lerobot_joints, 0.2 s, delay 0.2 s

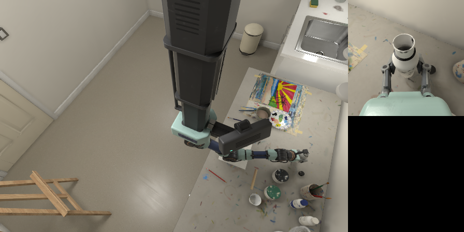R joints -21 36 69 14 -46 164, 671 307 109, 72 47 -50, 55 -84 0, 47. Torso joints 150. Base. Camera 159 -400 1451, -28 40 -87, 89 46 -7
{"j1.pos": -21.4, "j2.pos": 35.9, "j3.pos": 68.7, "j4.pos": 14.3, "j5.pos": -46.3, "j6.pos": 163.8, "grip.pos": 48, "t1.pos": 150.3, "forward.pos": 0.0, "left.pos": 0.0, "turn_left.pos": 0.0}

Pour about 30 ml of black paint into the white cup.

{"j1.pos": -16.1, "j2.pos": 27.8, "j3.pos": 92.0, "j4.pos": 12.7, "j5.pos": -60.9, "j6.pos": 166.8, "grip.pos": 42, "t1.pos": 150.4, "forward.pos": -0.1, "left.pos": -0.2, "turn_left.pos": 0.0}
